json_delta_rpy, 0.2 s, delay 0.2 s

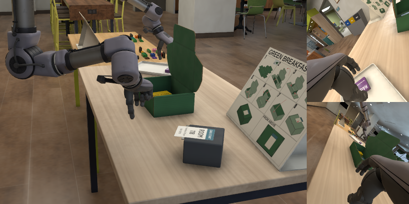R 324 -132 904, 2 17 -98, 8 98 18, 62, tips 15 8 125, 24 85 126, 5 85 126, -11 40 66, -27 37 59. L 307 654 884, 0 0 -100, -97 25 0, 57, tips 15 -11 125, 24 -83 125, 5 -83 125, -11 -40 66, -27 -38 60. Base. Camera 581 -1209 1345, -17 92 -35, 98 19 1

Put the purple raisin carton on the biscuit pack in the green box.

{"left": {"position": {"x": 0.8, "y": 0.9, "z": 0.5}, "rotation": {"roll": -0.1, "pitch": 0.2, "yaw": 0.2}, "grip": 0.59}}
